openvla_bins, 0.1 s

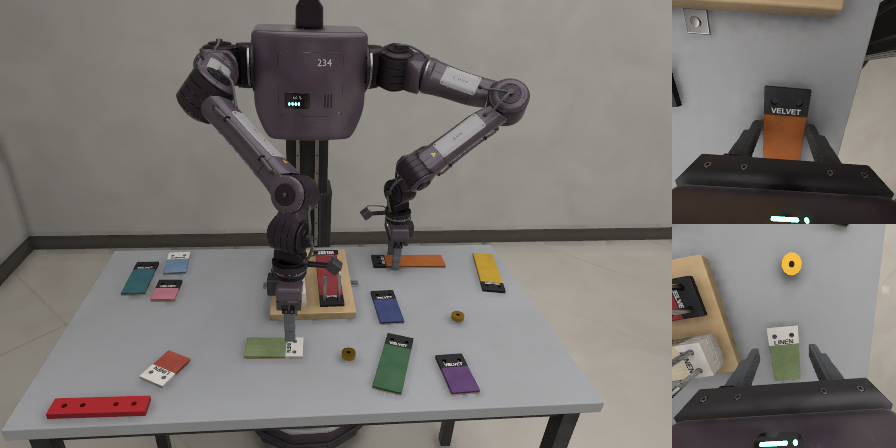R -92 203 979, -2 89 46, 2 46 -89, 70. L 160 97 1326, -3 88 47, -5 -47 88, 65. Base. Camera 1553, 3 -88 -47

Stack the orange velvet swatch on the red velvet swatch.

128 128 128 128 128 128 162 128 128 128 128 128 128 41 128 128 128
